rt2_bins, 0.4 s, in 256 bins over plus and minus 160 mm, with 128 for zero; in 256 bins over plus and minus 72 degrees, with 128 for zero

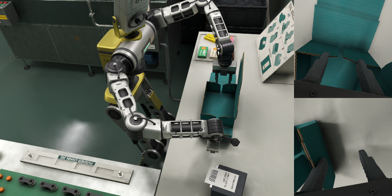R 510 -288 55, -3 35 -94, 10 -93 -35, 59. L 478 84 87, 1 0 -100, 99 10 1, 53. Base. Camera 604 -1016 1072, -33 63 -70, 92 36 -11

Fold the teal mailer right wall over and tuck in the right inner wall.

0 125 155 144 110 126 128 117 128 128 128 128 128 128 130 128 128 128
